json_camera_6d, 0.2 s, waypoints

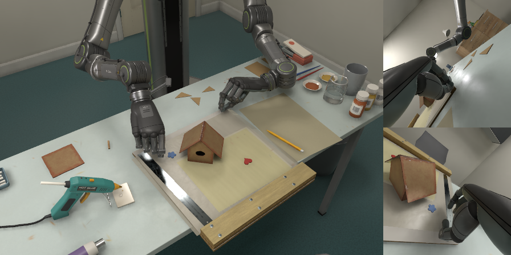R -106 74 1079, 3 83 56, 33 52 -79, 19, tips 19 28 128, 20 79 129, 7 51 88, -12 48 78, -25 47 71. L 118 -71 1254, -57 80 17, 77 46 44, 0, tips 17 -57 145, 28 -63 150, 8 -64 151, -12 -49 74, -26 -47 67. Camera 1557, 0 -74 -68
{"right": {"position": [-0.106, 0.074, 1.079], "rotation": [0.944, -0.208, 0.256, 0.328, 0.517, -0.791], "gripper": 0.019, "thumb": [0.019, 0.028, 0.128], "index": [0.020, 0.079, 0.129], "middle": [0.007, 0.051, 0.088], "ring": [-0.012, 0.048, 0.078], "little": [-0.025, 0.047, 0.071]}, "left": {"position": [0.118, -0.071, 1.254], "rotation": [-0.275, -0.383, 0.882, 0.772, 0.459, 0.440], "gripper": 0.000, "thumb": [0.017, -0.057, 0.145], "index": [0.028, -0.063, 0.150], "middle": [0.008, -0.064, 0.151], "ring": [-0.012, -0.049, 0.074], "little": [-0.026, -0.047, 0.067]}}

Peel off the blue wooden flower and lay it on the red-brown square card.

{"right": {"position": [-0.066, 0.081, 1.088], "rotation": [0.954, -0.206, 0.220, 0.301, 0.623, -0.722], "gripper": 0.012, "thumb": [0.020, 0.036, 0.126], "index": [0.022, 0.073, 0.127], "middle": [0.007, 0.052, 0.086], "ring": [-0.012, 0.048, 0.077], "little": [-0.025, 0.047, 0.069]}, "left": {"position": [0.118, -0.068, 1.257], "rotation": [-0.276, -0.386, 0.880, 0.774, 0.454, 0.442], "gripper": 0.000, "thumb": [0.018, -0.055, 0.146], "index": [0.027, -0.058, 0.148], "middle": [0.008, -0.056, 0.148], "ring": [-0.012, -0.049, 0.074], "little": [-0.025, -0.047, 0.067]}}
